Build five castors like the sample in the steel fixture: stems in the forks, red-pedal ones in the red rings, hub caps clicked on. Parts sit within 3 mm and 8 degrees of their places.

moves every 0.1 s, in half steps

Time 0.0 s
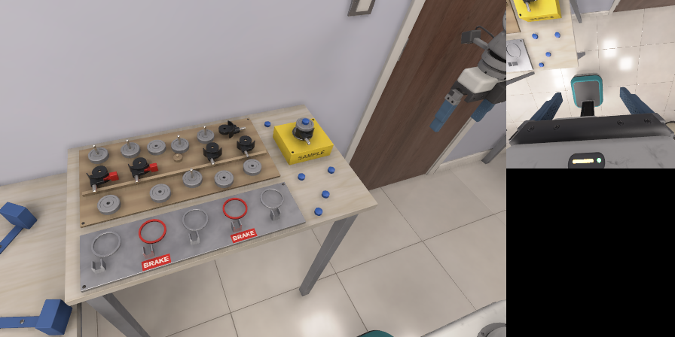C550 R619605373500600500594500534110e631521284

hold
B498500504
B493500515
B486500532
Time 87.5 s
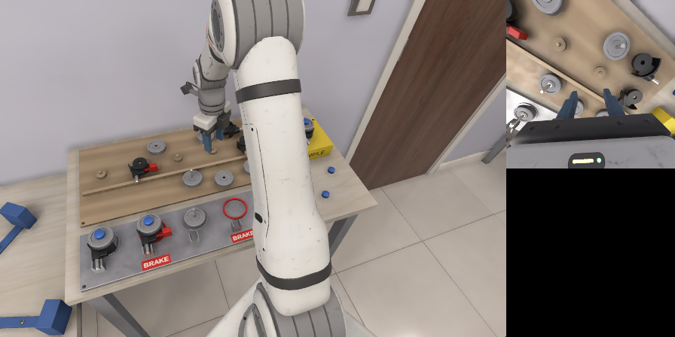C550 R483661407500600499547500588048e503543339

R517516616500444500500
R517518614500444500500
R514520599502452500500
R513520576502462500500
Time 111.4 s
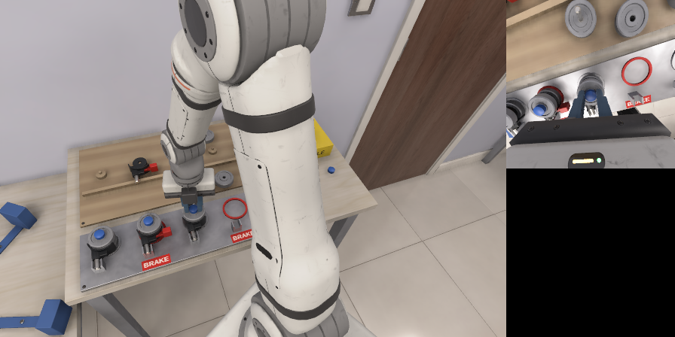C550 R473665351499600500599501512021e500527310

hold
R500508500
R500498500
R500494500
R500492500
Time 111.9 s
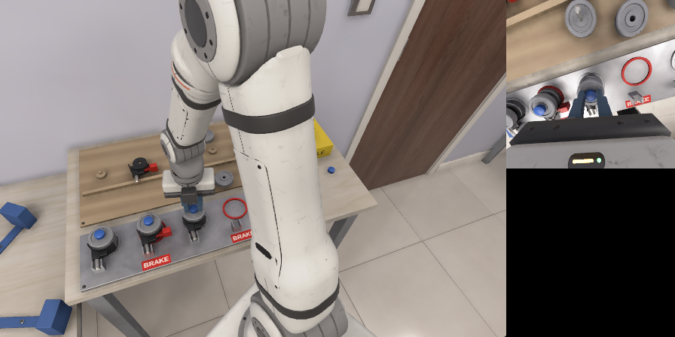C550 R473665351500600500599500512021e501527310

R500492500
hold
hold
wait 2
R500504500
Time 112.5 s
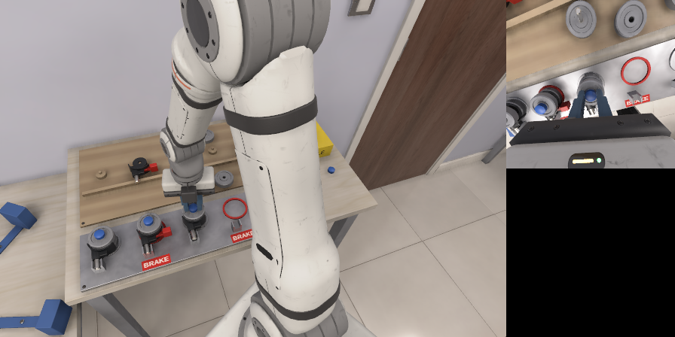C550 R473664351500600500599500512021e501527309

R500508500500500500512
R500508500
hold
hold
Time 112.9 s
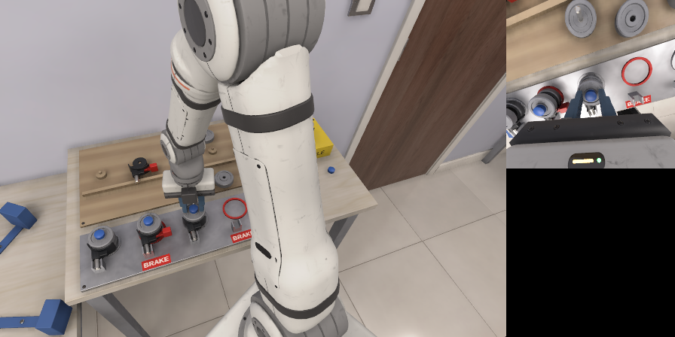C550 R473665351500600500599500512033e500527310

hold
hold
R500480500500500500535
R499462506
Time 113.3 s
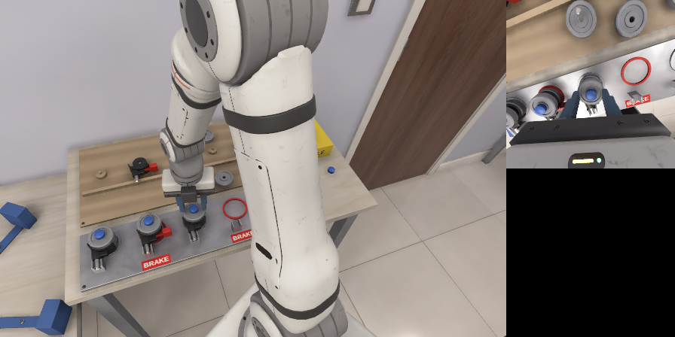C550 R473664351500600500599500512042e501527309

R496452530
R492460558
R487478583
R483496590
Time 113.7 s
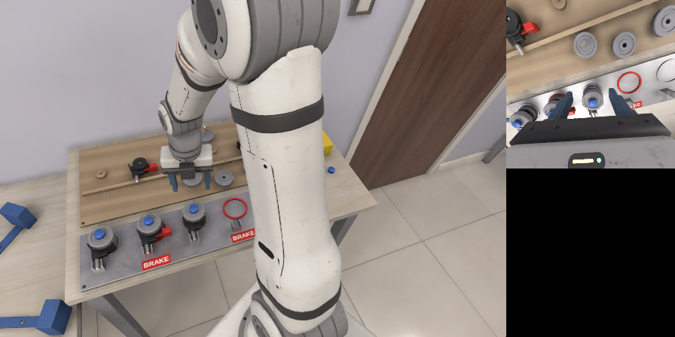C550 R471656361499600500599501512068e503526310

R483510594
R485518591
R488522577
R490524559
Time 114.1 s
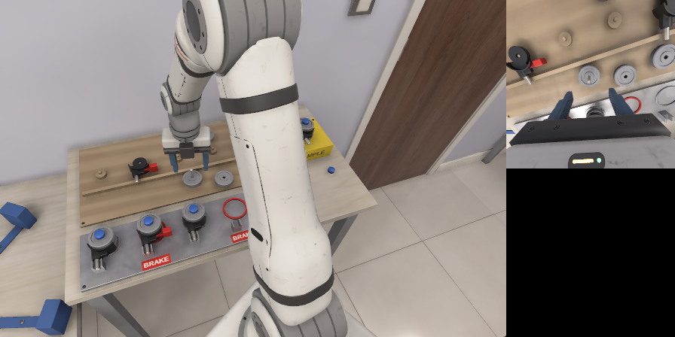C550 R468660380500600499599500512068e499533322

R493520533
R497516514
R500508502
hold
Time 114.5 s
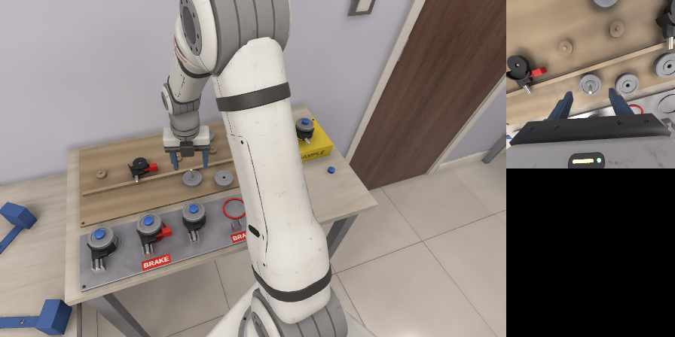C550 R468663383500600500599500512068e497536327

hold
R500500500
hold
R500512500
R498536500
R498554500
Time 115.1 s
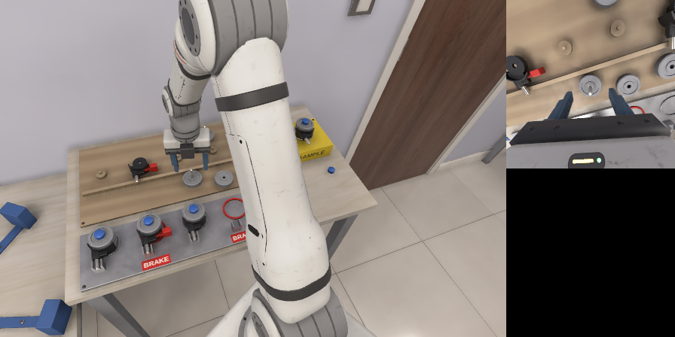C550 R468666383500600500599500512068e496537328

R498554500
R500542500
R500528500
R500516500
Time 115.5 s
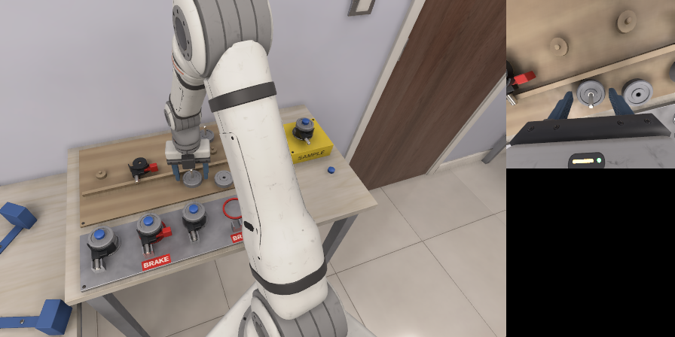C550 R467675383500600500599500512068e493542333

hold
hold
R500498500500500500476
hold
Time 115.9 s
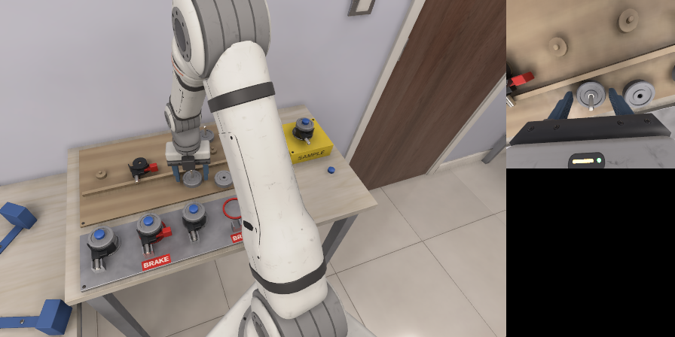C550 R467676383500600500599500512067e493542334

hold
hold
hold
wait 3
R502480498
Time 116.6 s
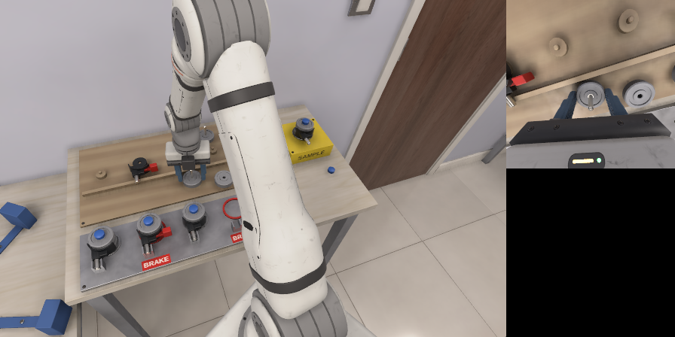C550 R467676383500600500599500512054e493542334

R507458495
R528442481
R552444464
R575458452
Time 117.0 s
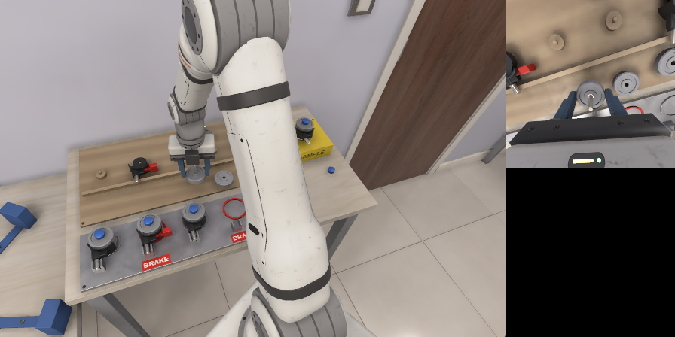C550 R472666380499600500599501512054e499535326

R585474446
R589490443
R587498443
R576506450
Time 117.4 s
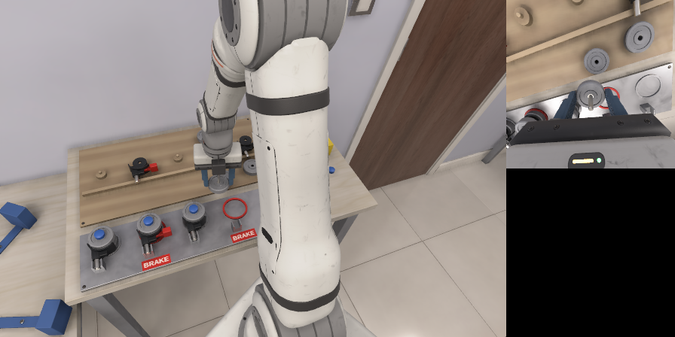C550 R488663370499600500599501512054e508528317

R559512461
R533514478
R514512491
R502508498
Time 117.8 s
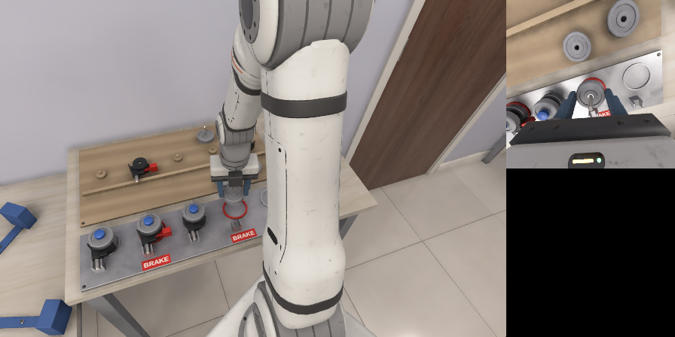C550 R498665363500600500599500512054e512527316

R500504500
hold
hold
hold
R504518489
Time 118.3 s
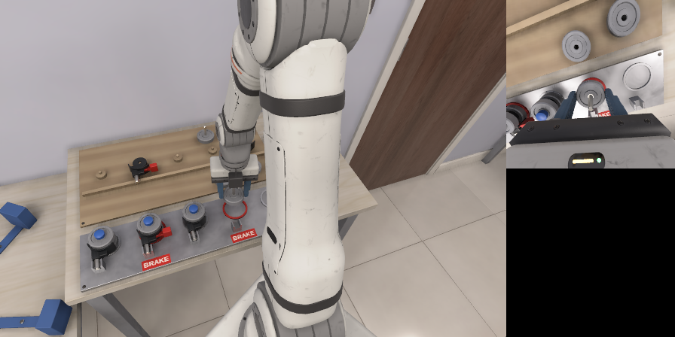C550 R498666363500600500599500512054e511528316

R509536477
R508540481
R504530493
R500524498
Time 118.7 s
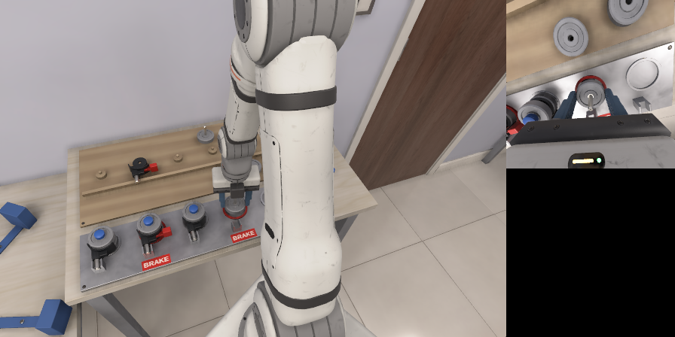C550 R499672360500600500599500512054e510530321

R500518500
R500510500
hold
hold
R500502500500500500512
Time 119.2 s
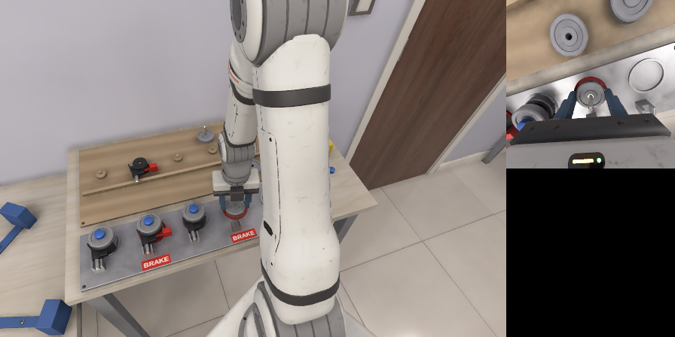C550 R499675360500600500599500512054e509531323

hold
hold
hold
hold
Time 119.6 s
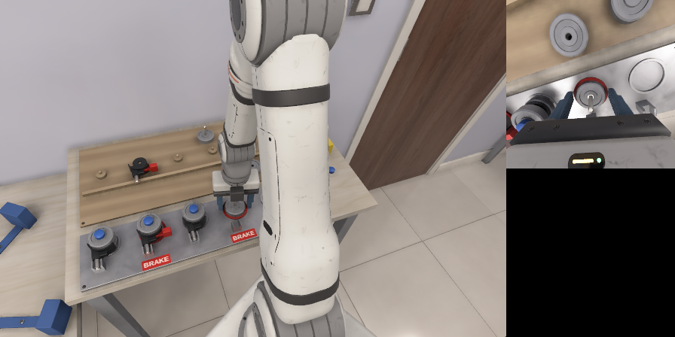C550 R499675360500600500599500512066e509531324

hold
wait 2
R498478502500500500482
R493454503
R477432512500502500500
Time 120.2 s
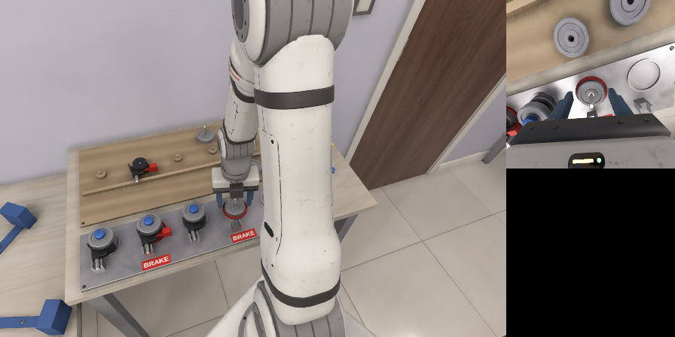C550 R498671360500600500599500512066e510529320

R457428522500504500500
R432440535500504500500
R416460542500506500500
R404480548500506500500
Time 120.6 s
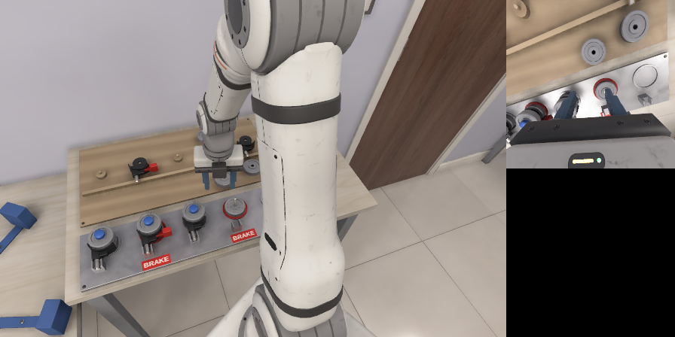C550 R486659366500600500600500509049e508527313

R402494549500506500500
R400504549500506500500
R400508549500506502500
R400512549500506502500
